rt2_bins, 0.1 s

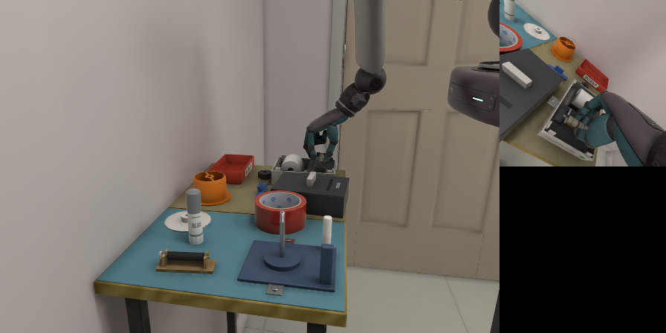R 389 -234 66, 0 0 -100, 99 -14 0, 10, tips 15 33 125, 25 58 126, 6 59 125, -9 40 62, -21 40 56. Camera 484 794 387, 9 -94 -32, -100 -9 -2

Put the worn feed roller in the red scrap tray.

0 131 128 139 128 128 133 255 128 128 128 128 128 128 128 128 128 128 128 127 128 129 127
